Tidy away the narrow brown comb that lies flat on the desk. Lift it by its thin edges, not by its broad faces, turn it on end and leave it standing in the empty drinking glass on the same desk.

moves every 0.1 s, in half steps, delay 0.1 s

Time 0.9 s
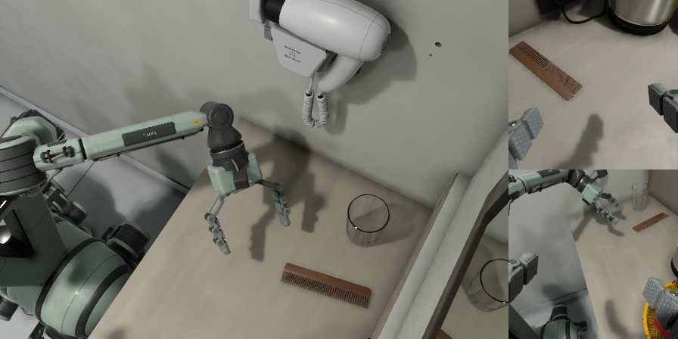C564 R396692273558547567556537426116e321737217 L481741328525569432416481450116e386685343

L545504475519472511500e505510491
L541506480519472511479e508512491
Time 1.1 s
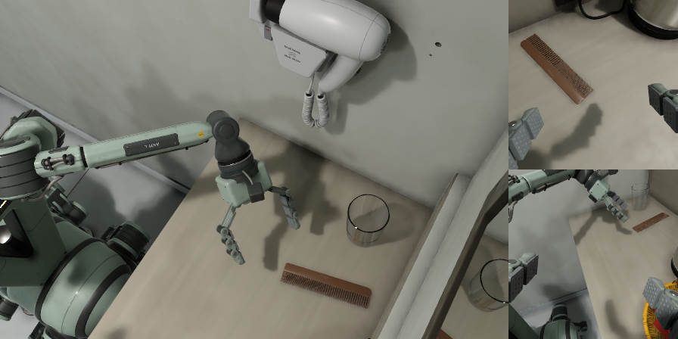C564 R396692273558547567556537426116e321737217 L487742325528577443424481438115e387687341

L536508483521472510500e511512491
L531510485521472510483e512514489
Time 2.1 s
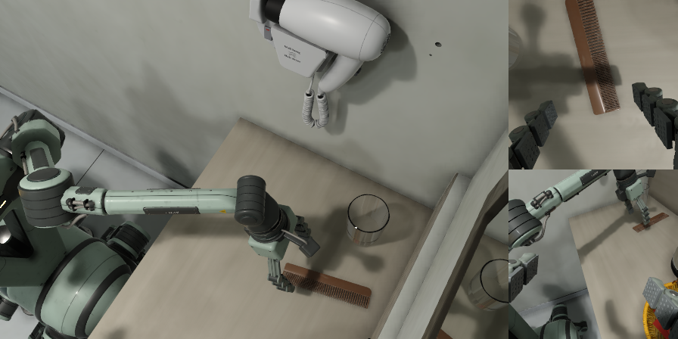C564 R396692273558547567556537426116e321737217 L498750319527596488465498406090e397699335

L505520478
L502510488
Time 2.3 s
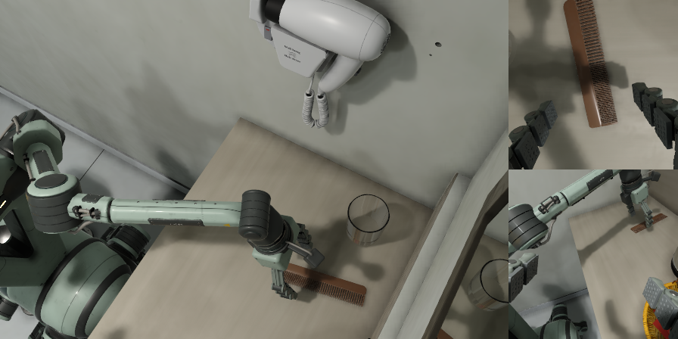C564 R396692273558547567556537426116e321737217 L499754317526596492468500405090e399702333

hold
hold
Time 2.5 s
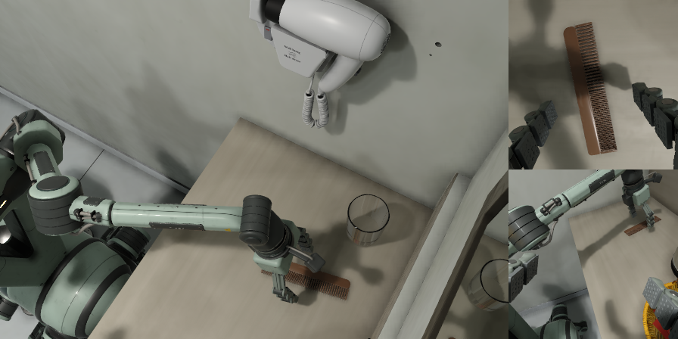C564 R396692273558547567556537426116e321737217 L499754316526596491468500405090e399703333

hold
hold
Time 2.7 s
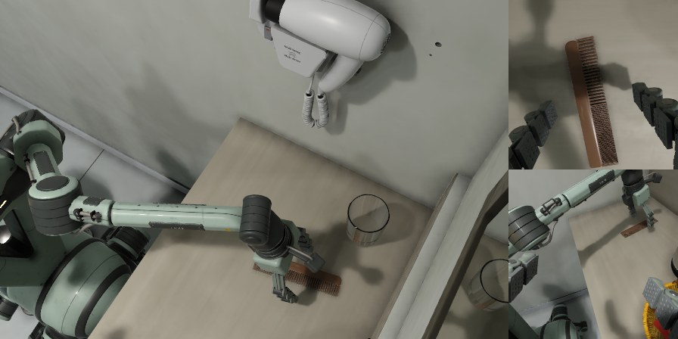C564 R396692273558547567556537426116e321737217 L499754316526596491468500405090e399703333

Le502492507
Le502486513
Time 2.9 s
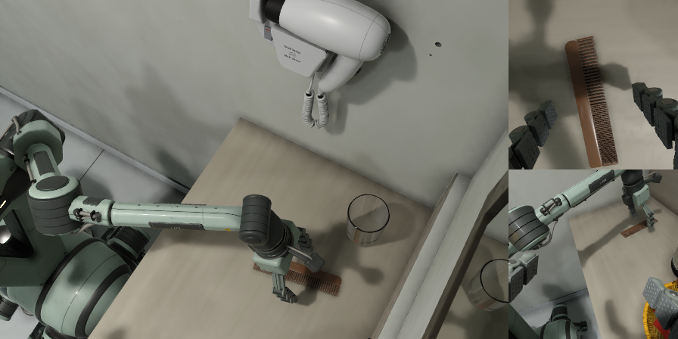C564 R396692273558547567556537426116e321737217 L499754316526596491468500405090e399703333

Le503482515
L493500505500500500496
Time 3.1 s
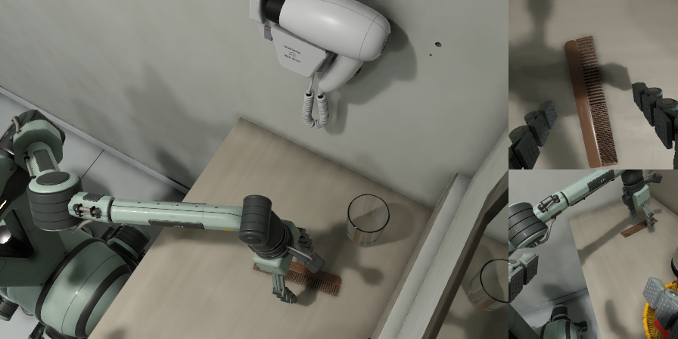C564 R396692273558547567556537426116e322738217 L499754316526596491468500405090e399702334

L477508512500500503500e480480502
L464512517500500503490e471472504
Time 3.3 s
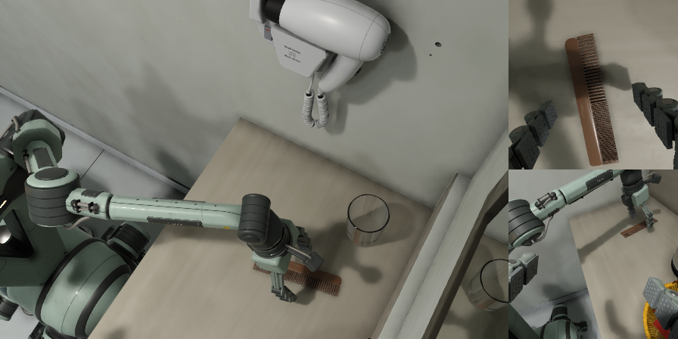C564 R396692273558547567556537426116e322737217 L498755317526596491468500405090e398700335

L459514520502500504500e467468508
L463514519502502504486e472472508
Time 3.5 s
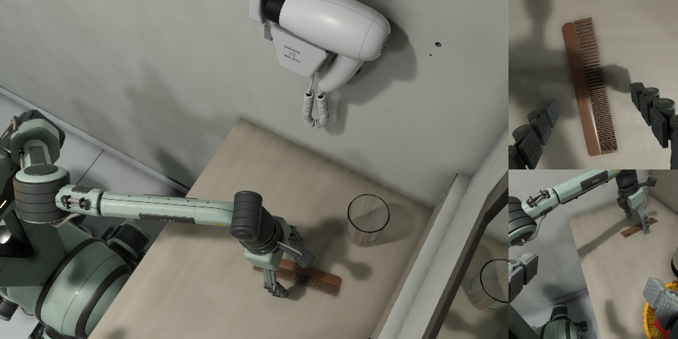C564 R396692273558547567556537426116e322738217 L493756319525596491468500405081e395697336

L474512512
L485510508500500503487
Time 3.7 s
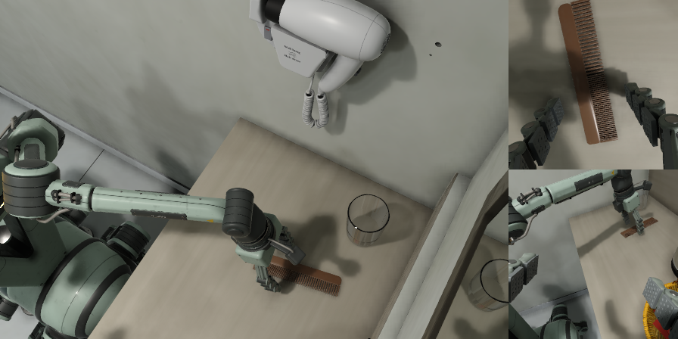C564 R396692273558547567556537426116e322737217 L490758321524597492467500406072e391693337

L496508502
hold
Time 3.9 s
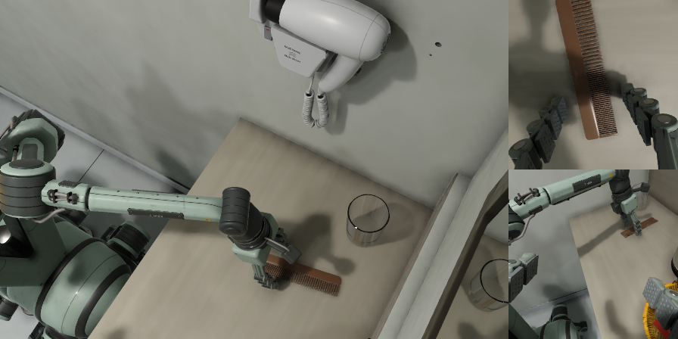C564 R396692273558547567556537426116e321737217 L488759321523597491467499406062e390693336

hold
hold
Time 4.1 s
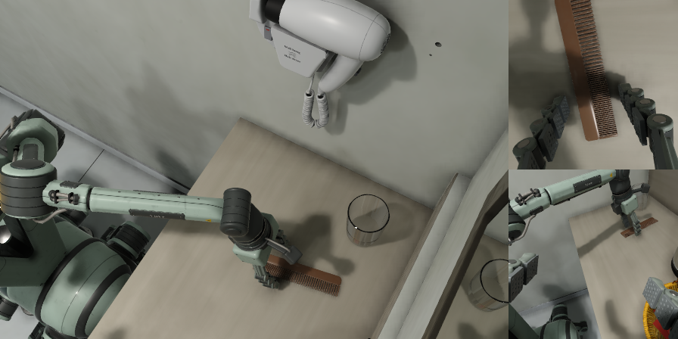C564 R396692273558547567556537426116e321737217 L489759321523597492467499406062e390693336

L500500500500500500460
L500500500500500500460
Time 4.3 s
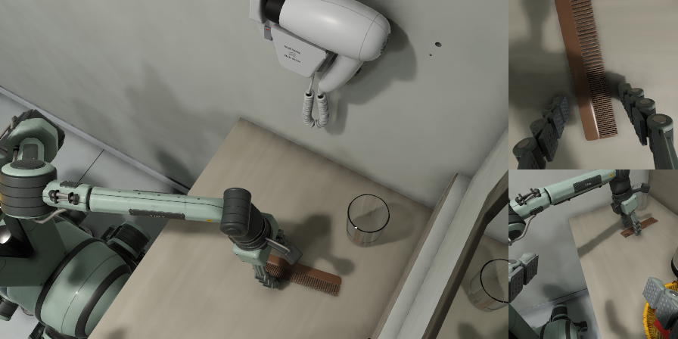C564 R396692273558547567556537426116e321737217 L489759321523597492467500406060e390693336

L500500500500500500460
L498502499500500500460
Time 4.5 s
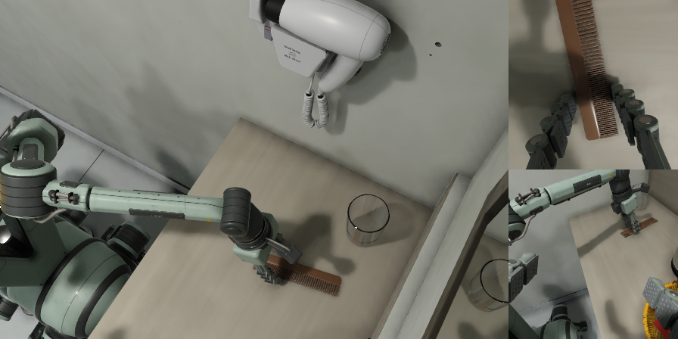C564 R396692273558547567556537426116e321737217 L489759321523597492467500406040e390693336

L498502499500500500490
L500502500500500500490
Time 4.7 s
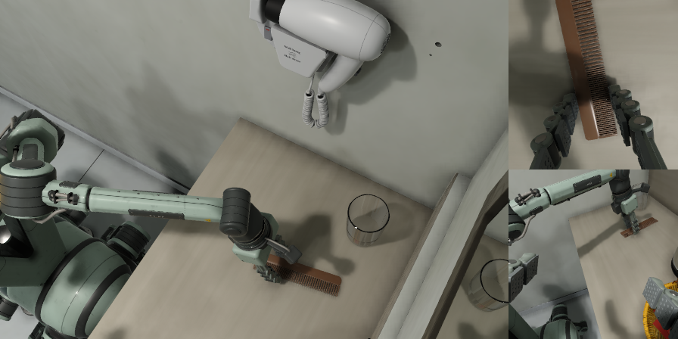C564 R396692273558547567556537426116e321737217 L488759321523597492467500406039e390693336

L500502500500500500490
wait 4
L504478501503504500500
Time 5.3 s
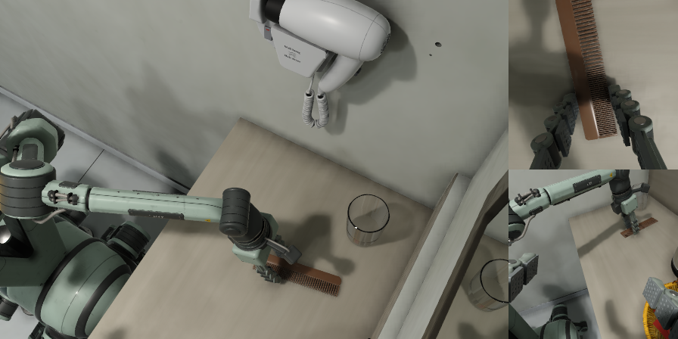C564 R396692273558547567556537426116e321737217 L488759321523597492467500406039e390693336

L506454502507506501500
L509442505516512500500
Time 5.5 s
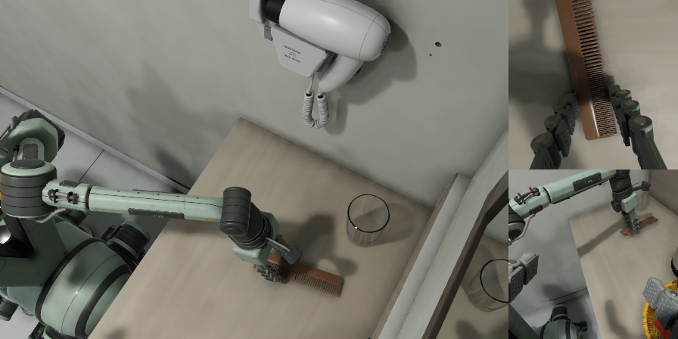C564 R396692273558547567556537426116e321737217 L489755321523597493465501406039e390693336

L511448509523520498500
L512456510527522496500
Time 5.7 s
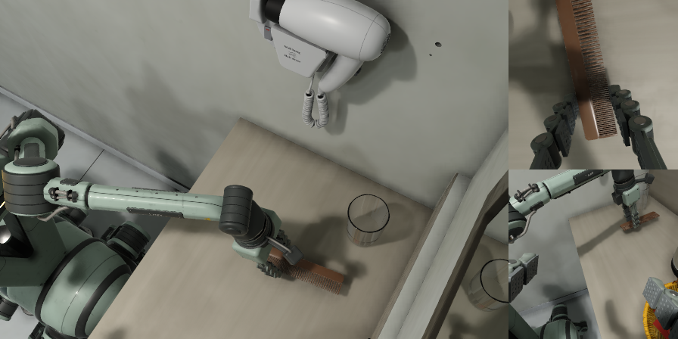C564 R396692273558547567556537426116e321737217 L490749322523597499460508409039e392693337

L512462510527522496500
L512464510527524496500
